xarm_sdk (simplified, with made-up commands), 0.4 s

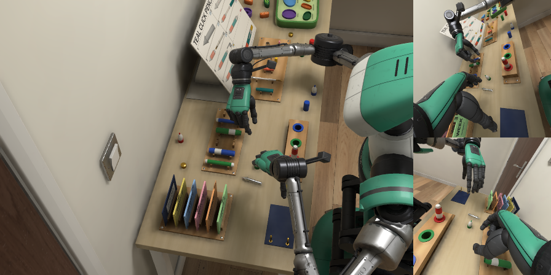R 488 -120 103, -31 16 -94, 18 98 11, 23, tips 15 20 125, 15 73 126, 6 44 74, -10 40 66, -22 39 60. L 389 86 137, 0 0 -100, -49 87 0, 96, tips 15 12 123, 21 -106 124, 4 -106 125, -13 -107 122, -28 -104 102. Base. Camera 352 859 1298, 18 -60 -78, -98 -21 -6
right.set_servo_cartesian([487.8, -119.8, 102.6, 173.2, -19.4, 171.9])
right.set_gripper_position(200)
right.move_thumb(15.3, 20.5, 124.6)
right.move_index(15.4, 72.6, 125.9)
right.move_middle(6.1, 43.5, 74.2)
right.move_ring(-10.1, 40.4, 65.6)
right.move_little(-21.7, 39.1, 59.5)
left.set_servo_cartesian([388.8, 85.6, 136.8, 179.9, -0.2, -150.5])
left.set_gripper_position(850)
left.move_thumb(15.1, 12.0, 123.1)
left.move_index(21.1, -105.7, 124.2)
left.move_middle(4.0, -106.2, 125.3)
left.move_ring(-12.5, -106.9, 121.5)
left.move_little(-28.1, -104.4, 102.2)
base.move(0.0, 0.0, 0.0)

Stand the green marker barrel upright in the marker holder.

right.set_servo_cartesian([518.8, -133.3, 90.5, 175.8, -2.7, 175.3])
right.set_gripper_position(198)
right.move_thumb(15.4, 20.4, 124.6)
right.move_index(15.4, 72.3, 125.9)
right.move_middle(6.1, 43.6, 74.4)
right.move_ring(-10.2, 40.4, 65.5)
right.move_little(-21.4, 39.2, 59.6)
left.set_servo_cartesian([388.8, 85.6, 136.6, 179.9, -0.2, -150.5])
